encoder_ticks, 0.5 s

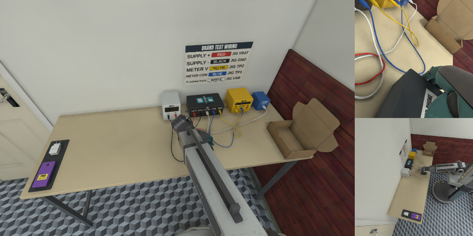R joints -17 79 71 -36 -86 103, 595 50 59, -1 1 -100, 16 -99 -1, 93, tips 15 -31 110, 19 122 108, 2 122 113, -14 125 107, -29 107 95. Torso joints 688. Base. Head 0 46. Camera 32 169 849, 70 0 -72, 0 -100 0
1857,2943,71,1639,1069,3214,93,15,-31,110,19,122,108,2,122,113,-14,125,107,-29,107,95,688,0,0,2048,2048,2572

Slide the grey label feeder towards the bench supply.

1862,2955,136,1643,1069,3200,93,16,-29,111,22,112,114,4,116,116,-12,119,111,-29,106,95,688,0,0,2048,2047,2572
